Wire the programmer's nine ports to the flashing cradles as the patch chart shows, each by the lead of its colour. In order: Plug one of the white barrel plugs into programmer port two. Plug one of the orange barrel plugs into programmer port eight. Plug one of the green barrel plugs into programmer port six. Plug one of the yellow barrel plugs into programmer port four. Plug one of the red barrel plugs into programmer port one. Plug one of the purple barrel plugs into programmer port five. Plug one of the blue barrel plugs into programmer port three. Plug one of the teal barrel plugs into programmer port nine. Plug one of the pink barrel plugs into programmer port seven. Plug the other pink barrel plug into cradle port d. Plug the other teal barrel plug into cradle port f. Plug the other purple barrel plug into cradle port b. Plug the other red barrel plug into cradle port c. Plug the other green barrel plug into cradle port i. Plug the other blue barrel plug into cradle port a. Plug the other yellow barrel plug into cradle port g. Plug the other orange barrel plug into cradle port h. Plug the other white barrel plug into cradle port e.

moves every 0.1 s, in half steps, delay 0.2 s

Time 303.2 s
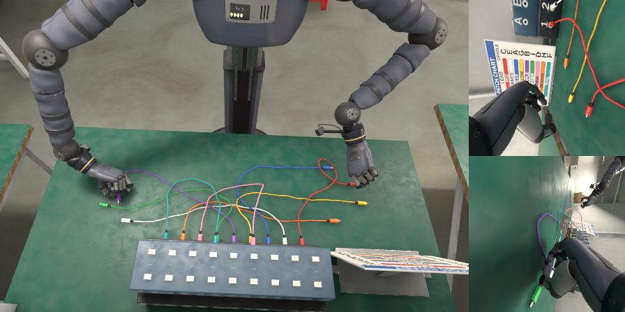C561 R408740348515572432598500522001t519536606i519560606m507545563r490543556l478542551e388631400 L607717353566572479531500595010t518471606i518436607m506457574r490460566l478461560e639645432

R576486577503498500500t500508495m500499501
R580490576503496500500l500499500
R585492572506496500500t502509495i502490495
R586494567t502510495r500500501
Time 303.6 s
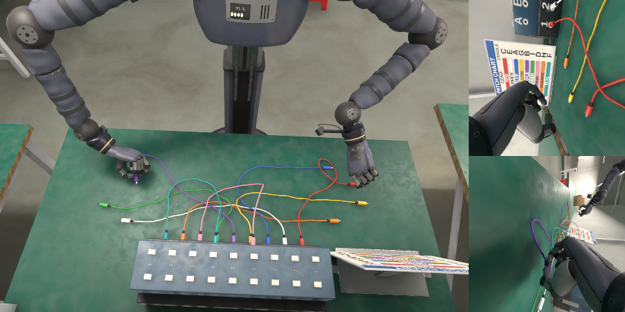C561 R423736364515573434597501523002t517535606i518559607m507545561r490544555l478543550e381624409 L607717353566572479530500595010t518471606i518436607m506457574r490460566l478461560e639645432

R591494561503496500500
R594496558504496502500
R598496548504496502500
R599498540
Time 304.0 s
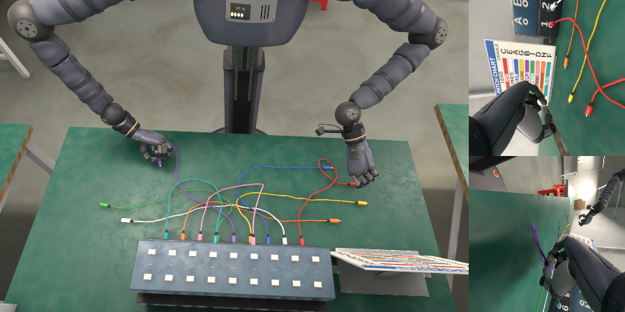C561 R442734378516575436597501525002t517535606i519559607m507545562r490544556l478542550e380625415 L607717354566572479530500595010t518471606i518436607m506457574r490460566l478461560e639645432

R582498528503498500500
R562496517503498500500
R549496509501498501500t501510495
R549496509500498500500e512530513
